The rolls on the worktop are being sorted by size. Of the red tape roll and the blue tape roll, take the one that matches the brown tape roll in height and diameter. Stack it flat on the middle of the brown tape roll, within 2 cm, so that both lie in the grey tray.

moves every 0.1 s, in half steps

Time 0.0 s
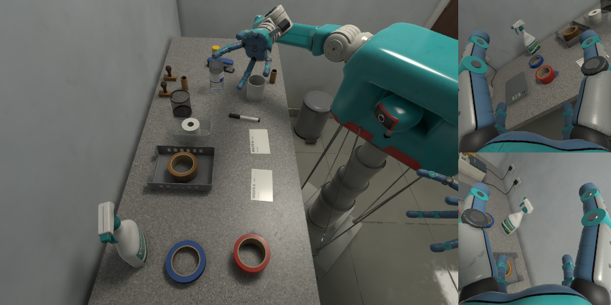C553 R510589386450507414414502550126t500427623i572500623m500572623r428500623e536622495 L603610302403517514509475596126t500573623i573500623m500427623r427500623e699658284

R501498502 L501498502
Ri502500499r498500499
Ri509500496r491500496
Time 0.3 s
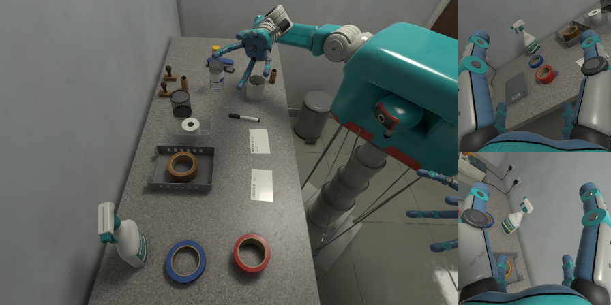C553 R510589386450507414414502550126t500427623i573500623m500572623r427500623e536622495 L603610302403518514509475596126t500573623i573500623m500427623r427500623e699658284

Ri512500494r488500494
Ri519500488r481500488
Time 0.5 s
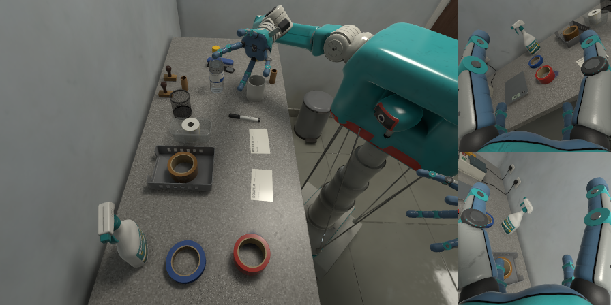C553 R510589386450507414414502550126t500427623i581500619m500572623r419500619e536622495 L603610302403518514509475596126t500573623i573500623m500427623r427500623e699658284

Ri515500490r485500490
Ri511500492r489500492
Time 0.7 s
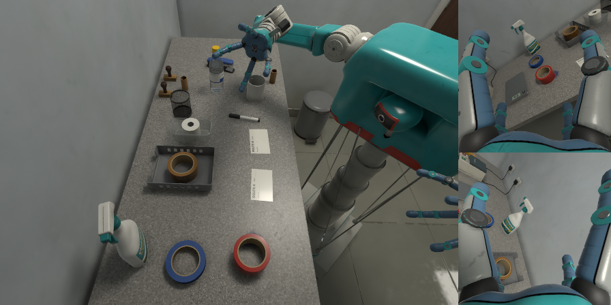C553 R510589386450507414414502550126t500427623i592500612m500572623r408500612e536622495 L603610302403518514509475596126t500573623i573500623m500427623r427500623e699658284

Ri506500495r494500495
hold
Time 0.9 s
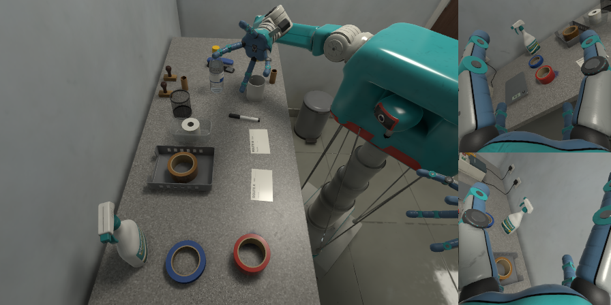C553 R510589386450507414414502550126t500427623i595500610m500572623r405500610e536622495 L603610302403518514509475596126t500573623i573500623m500427623r427500623e699658284

Rt500501500m500499500
R503500493504500502500t500509500m500491500
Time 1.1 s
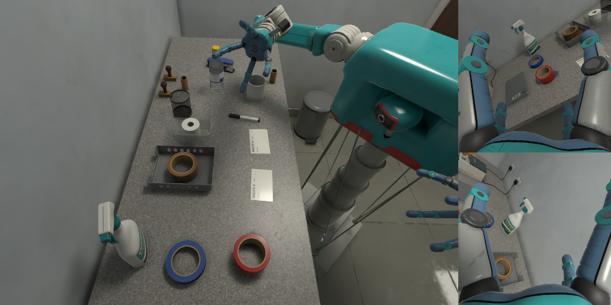C553 R510589386450507414414502550126t500428623i596500609m500571623r404500609e536622495 L603610302403518514509475596126t500573623i573500623m500427623r427500623e699658284

R507508481511500505500t500512500m500488500
R510516469518498509500t500511500m500489500
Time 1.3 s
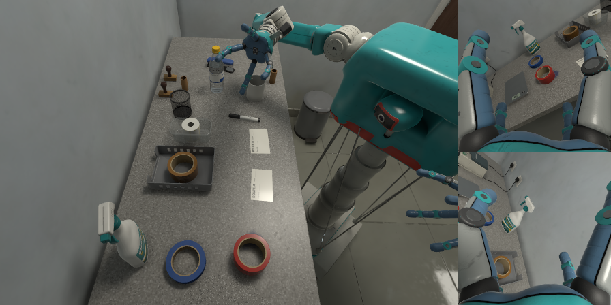C553 R511591384450510414414497550112t500437624i596500609m500562624r404500609e535620494 L603610302403518514509475596126t500573623i573500623m500427623r427500623e699658284

R515524458524496510500t500508499m500490499
R517528450529494514500t500506500m500489500
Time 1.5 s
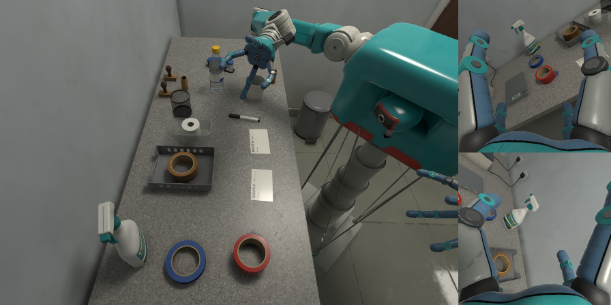C553 R513594379451516415413489548101t500442623i596500609m500557623r404500609e532614492 L603610302403518514509475596126t500573623i573500623m500427623r427500623e699658284

R518532444532492515500t500505500m500489500
R518534444534492515500t500506500m500488500
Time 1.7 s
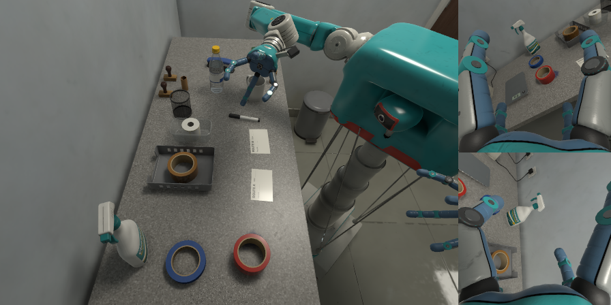C553 R514598373452524416413478544092t500445623i596500609m500550623r404500609e529607487 L603610302403518514509475596126t500573623i573500623m500427623r427500623e699658284

R518536444534492515500t500507500m500489500
R517538443533490514500t500508500m500489500
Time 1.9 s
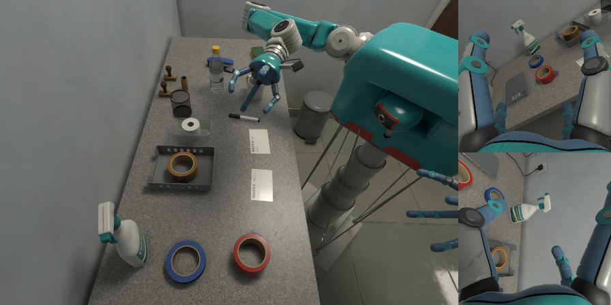C553 R516602367452532418413467538080t500450623i596500609m500543623r404500609e524605480 L603610302403518514509475596126t500573623i573500623m500427623r427500623e699658284

R519538442533488514500t500508500m500488500
R520538443533486514500t500508500m500489500
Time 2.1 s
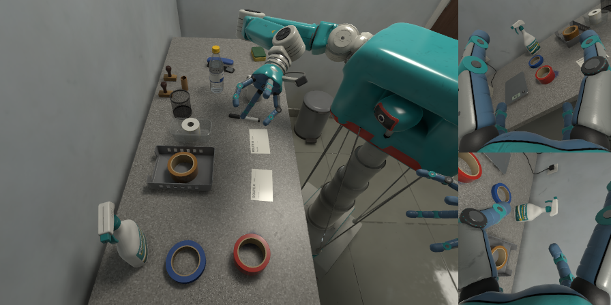C553 R518607360454539420414459529069t500455623i596500609m500537624r404500609e520607470 L603610302403518514509475596126t500573623i573500623m500427623r427500623e699658284

R520538443533486514500t500507500m500494500
R518538444533484514500t500511500m500496500
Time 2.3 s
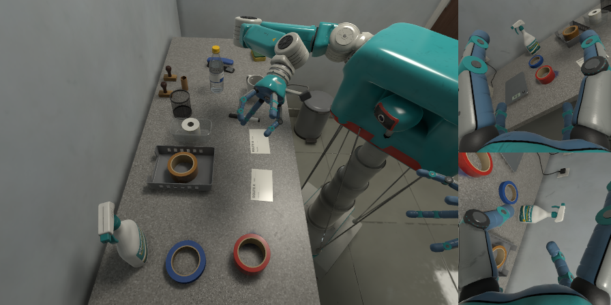C553 R519612354456547423415451519060t500459623i596500609m500533623r404500609e517608461 L603610302403518514509475596126t500573623i573500623m500427623r427500623e699658284

R516538446532484512500t500504500m500497499
R516538446531484510500t500508498i498500502m500485496r502500502
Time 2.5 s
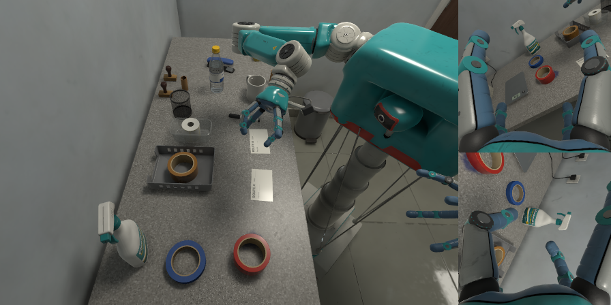C553 R521616348459554427416446508054t500464623i596500609m500531623r404500609e515608452 L603610302403518514509475596126t500573623i573500623m500427623r427500623e699658284

R516540446531482510500t500504500i501500500m500499500r499500500
R516542448531480510500t500507499i499500501m500492498r501500501e499492431
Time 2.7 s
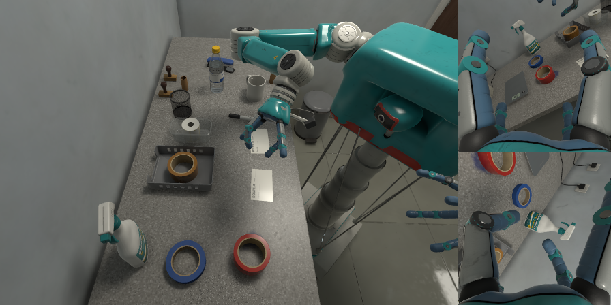C553 R523621342462561431418443495045t500468623i596500609m500526622r404500609e515609444 L603610302403518514509475596126t500573623i573500623m500427623r427500623e699658284

R514542449529480512500t500515496i497500502m500485494r503500502
R513542448529478512500t500501500i501500499m500505501r499500499
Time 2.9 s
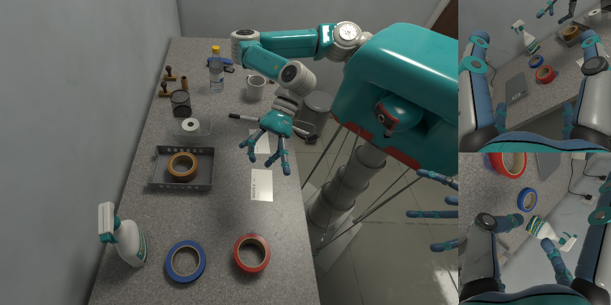C553 R524626337464567435422441482029t500476621i593500612m500518619r407500612e515608437 L603610302403518514509475596126t500573623i573500623m500427623r427500623e699658284

R513542448530478509500
R511544449529478507500i503500497r497500497
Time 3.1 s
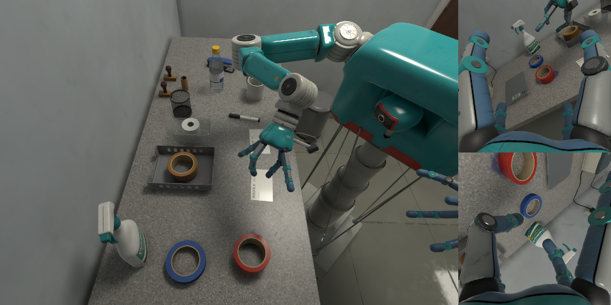C553 R525631331467573440425441469043t500471622i594500610m500527622r406500610e516608430 L603610302403518514509475596126t500573623i573500623m500427623r427500623e699658284

R511546452529476507500t500497501i503500497r497500497
R511548452527476508500i503500497r497500497
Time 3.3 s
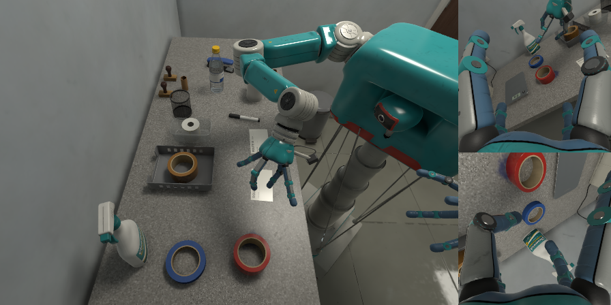C553 R526636327470577444429443459047t500470623i593500611m500530623r407500611e517608423 L603610302403518514509475596126t500573623i573500623m500427623r427500623e699658284

R509546453526476507500i502500498r498500498
R509550456527474504500
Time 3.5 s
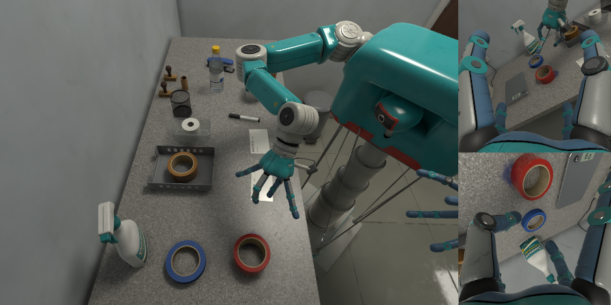C553 R527642320474583451436447444048t500469623i593500611m500530623r407500611e519609416 L603610302403518514509474596126t500573623i573500623m500427623r427500623e699658284

R505550458527472504500
R504554459527472504500i502500498r498500498
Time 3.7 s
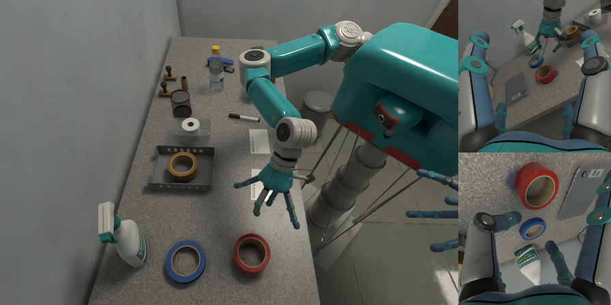C553 R527647317477586455441451436048t500469623i593500612m500530623r407500612e522610410 L603610302403518514509474596126t500573623i573500623m500427623r427500623e699658284

R502554460524472503500i502500498r498500498
R501552466523474502500i502500498r498500498
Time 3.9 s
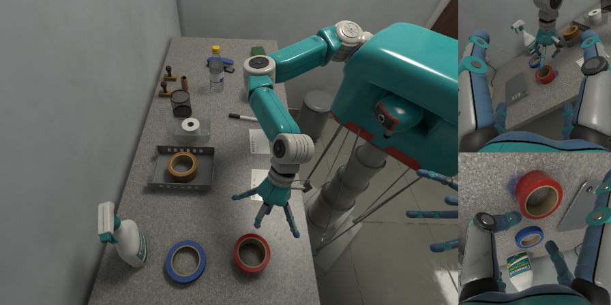C553 R528655312481591463451459423048t500469623i592500612m500530623r408500612e525611404 L603610302403518514509474596126t500573623i573500623m500427623r427500623e699658284

R499546474520478501500i504500496r498500498
R498538482513484501500r498500498
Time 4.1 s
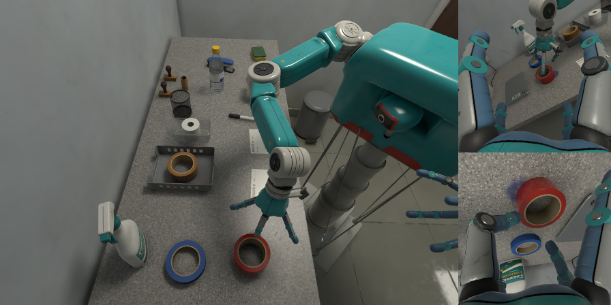C553 R528660309484593468457464417048t500469623i592500613m500530623r409500613e528612399 L603610302403518514509474596126t500573623i573500623m500427623r427500623e699658284

R497532488
R497522492
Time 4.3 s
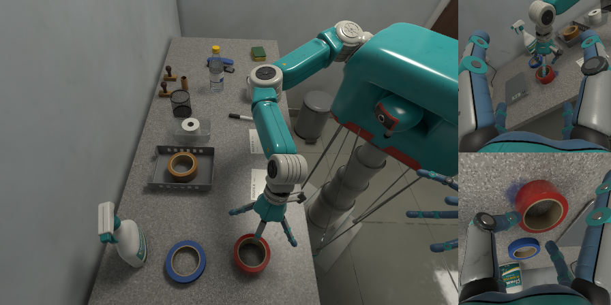C553 R527664308484594469459465416048t500469623i592500612m500530623r410500614e530614397 L603610302403518514509475596126t500573623i573500623m500427623r427500623e699658284

R499508496500500500500r496500497
hold
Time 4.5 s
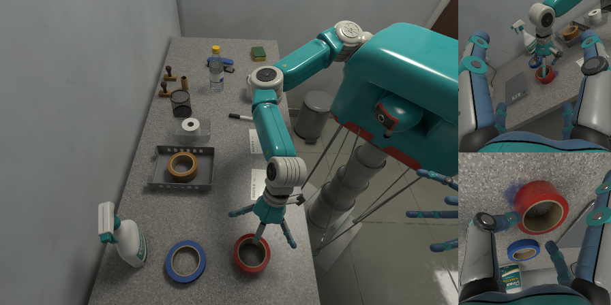C553 R527664307485594469459465416048t500469623i592500612m500530623r409500613e530614396 L603610302403518514509474596126t500573623i573500623m500427623r427500623e699658284

hold
Rr497500497
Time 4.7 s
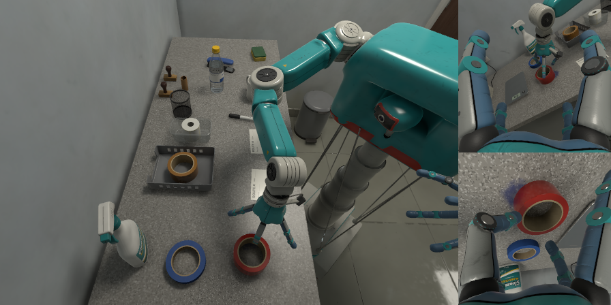C553 R527664307485594469459465416048t500469623i592500612m500530623r407500611e530614396 L603610302403518514509475596126t500573623i573500623m500427623r427500623e699658284

Rr497500497
Rr497500497
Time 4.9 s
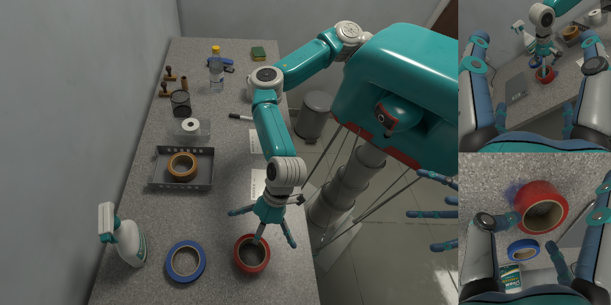C553 R527664307484594469459465416048t500469623i592500612m500530623r407500612e530614396 L603610302403518514509474596126t500573623i573500623m500427623r427500623e699658284

R502494503
hold
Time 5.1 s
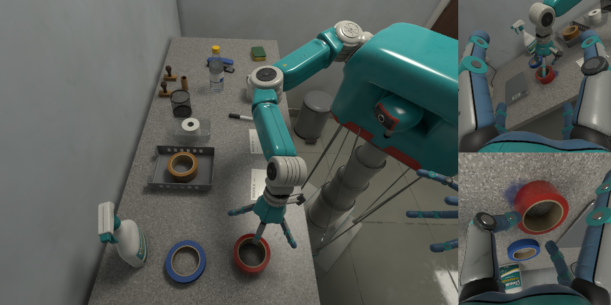C553 R527664307484594469459465416048t500469623i592500612m500530623r407500611e530614396 L603610302403518514509474596126t500573623i573500623m500427623r427500623e699658284

hold
hold
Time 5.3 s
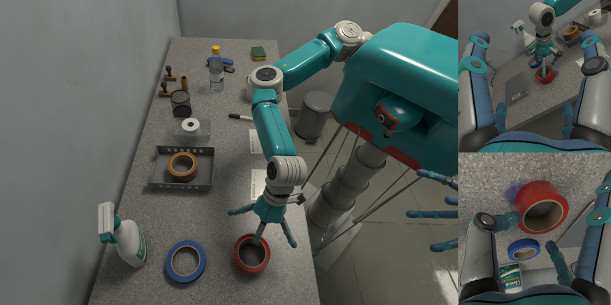C553 R527664307484594469459465416048t500469623i592500612m500530623r407500611e530614396 L603610302403518514509474596126t500573623i573500623m500427623r427500623e699658284

R503518501t500505500m500495500r497500497
R504538502
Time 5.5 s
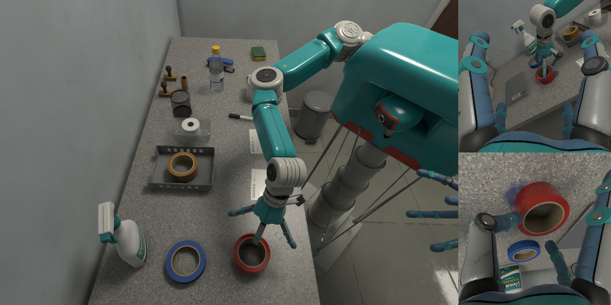C553 R527667307484594469459465416044t500472623i592500612m500529623r407500611e530615396 L603610302403518514509475596126t500573623i573500623m500427623r427500623e699658284

R506552501500498500500t500505500m500495500e504520499
R504552499t500505500m500495500e506522498
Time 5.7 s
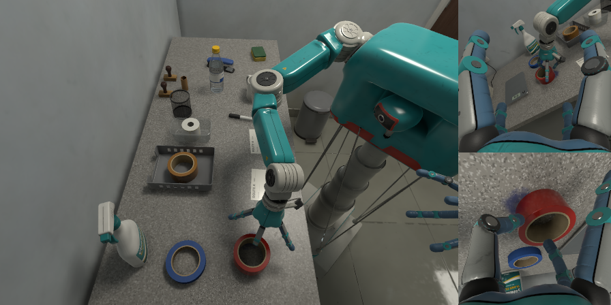C553 R528673307485594469459465416038t500475623i592500612m500526623r407500612e531617396 L603610302403518514509474596126t500573623i573500623m500427623r427500623e699658284

R504548499t500505500m500495500
R504540502t500505500m500495500
